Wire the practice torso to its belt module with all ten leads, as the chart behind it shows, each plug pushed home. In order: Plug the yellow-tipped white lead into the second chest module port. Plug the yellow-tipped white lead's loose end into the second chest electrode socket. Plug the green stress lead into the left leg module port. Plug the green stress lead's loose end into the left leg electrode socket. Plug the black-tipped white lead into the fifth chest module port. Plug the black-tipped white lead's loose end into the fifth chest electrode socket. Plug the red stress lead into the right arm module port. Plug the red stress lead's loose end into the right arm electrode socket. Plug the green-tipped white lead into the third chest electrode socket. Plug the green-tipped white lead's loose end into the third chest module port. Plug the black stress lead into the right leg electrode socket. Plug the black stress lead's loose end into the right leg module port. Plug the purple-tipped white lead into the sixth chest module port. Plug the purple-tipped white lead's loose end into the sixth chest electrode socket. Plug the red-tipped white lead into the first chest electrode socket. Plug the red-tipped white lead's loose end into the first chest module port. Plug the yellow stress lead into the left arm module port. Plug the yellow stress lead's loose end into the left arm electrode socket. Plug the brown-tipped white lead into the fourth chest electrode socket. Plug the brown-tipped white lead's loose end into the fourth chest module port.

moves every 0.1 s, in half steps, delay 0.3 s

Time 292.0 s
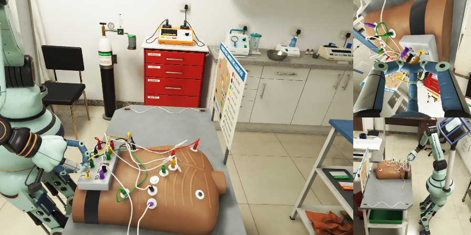C530 R440615377564568536439517577000t500492633i506503631m494507634e385503404

R502500499
hold
hold
hold
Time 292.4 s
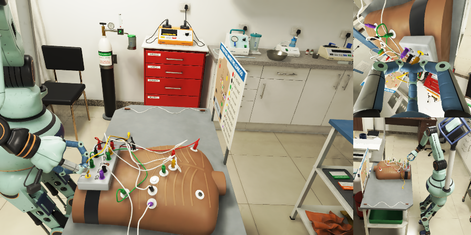C530 R440615377564568536439517577000t500491633i506503631m493506634e385503404

hold
hold
Rt500507496i494497497m509492493
R500498500
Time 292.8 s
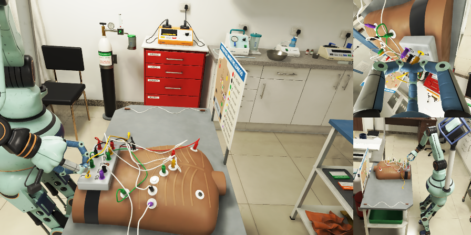C530 R440615377564568536439517577000t500491633i506503631m494506634e385503404

R498494501m509492492
R498490501i494497496
R500488500
R502492499
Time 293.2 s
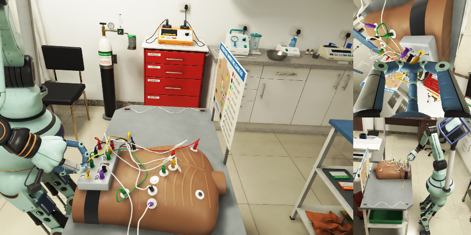C530 R440615377564568536439517577000t500491633i506503631m494506634e385503404

R500496500
hold
R500500500
hold
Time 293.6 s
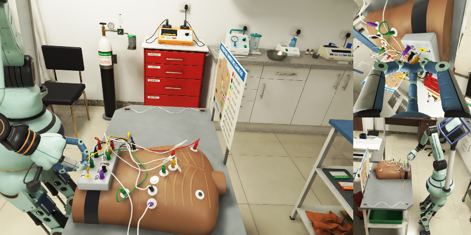C530 R440613377564568536439517577000t500491633i506503631m494506634e385502406

hold
R499500498
R495502496497500499500
R494506494496500498500
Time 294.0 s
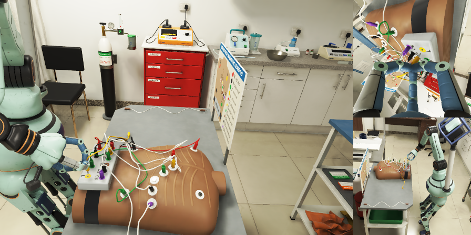C530 R440613377564568536439517577000t500491633i506503631m494506634e385502406

R494506494496500498500
R495504496497500499500
R500504500
R502504503
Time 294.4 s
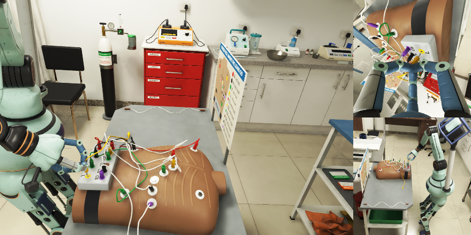C530 R439614376565568534439519577000t500491633i506503631m494506634e384502405

R503504505
R503504505
R503504505
R503502505
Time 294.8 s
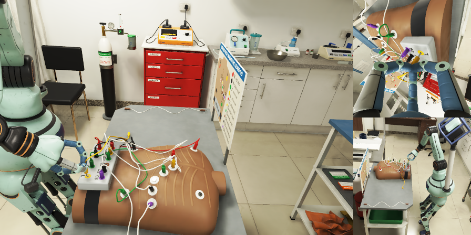C530 R439615376565568534439520577000t500491633i506503631m494506634e384502405

R502502503
R501502502
R501504502
R500504500
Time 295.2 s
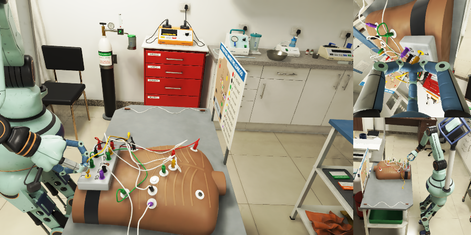C530 R440615377565568534439520577000t500491633i506503631m494506634e385502405

R499504498
R498504497
R498506497t500508495i493497495m510491491
Rt500509494i492496494m511491490
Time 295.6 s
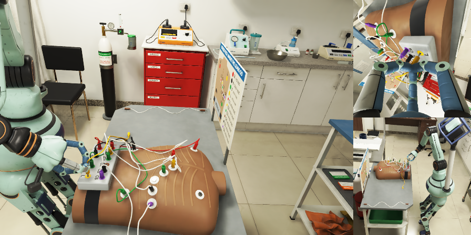C530 R440616377565568534439520577000t500491633i506503631m494506634e385503405

R501504497t500510493i491496493m512490489
hold
hold
hold
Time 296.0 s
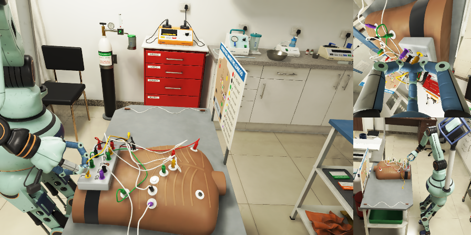C530 R440616377565568534439520577000t500491633i506503631m494506634e385503404

R500508500
R500512500
R503512501
R503514501
R501516502
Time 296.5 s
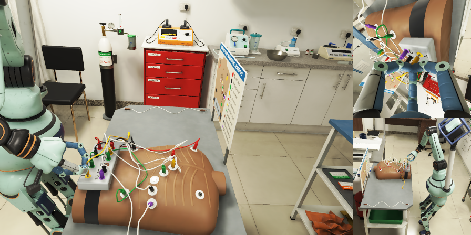C530 R440617377565568534439520577000t500491633i506503631m494506634e385503404

R501518502
hold
hold
hold
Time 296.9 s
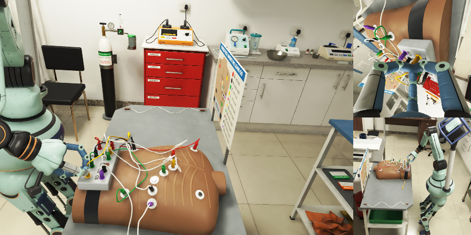C530 R440618377565568534439520577000t500491633i506503631m494506634e386504403

hold
hold
R501506502500500500500t500508494i493497494m510492490
R501502502t500500497i500501498m502496494
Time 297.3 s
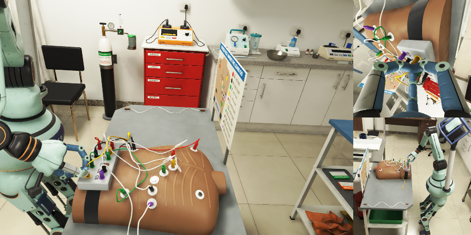C530 R440619377565568534439520577000t500491633i506503631m493506634e386504403

R501500502t500491500i509506501m492502498
R500496500t500488501i512507502m489504499
R496478500t500489501m488505501
R493462504496494498500t500495500m493503501
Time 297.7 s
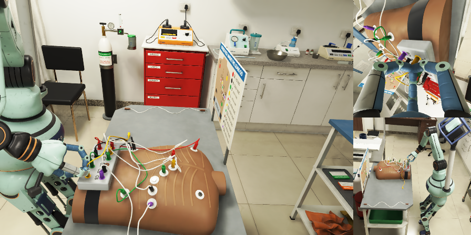C530 R440619377565568534439520577001t500491633i506503631m493506634e386504403

R493450519487478494500m498501500
R497446533476464491500
R502456546471456487500
R507470552470450486500
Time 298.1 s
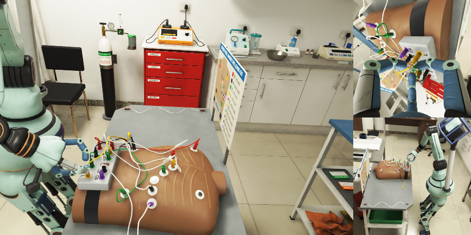C530 R439614377565568534438522575025t500479633i517509632m482510633e384502405

R508484551473452486500
R509490549472450485500
R510494546473450484500
R510496546473450484500
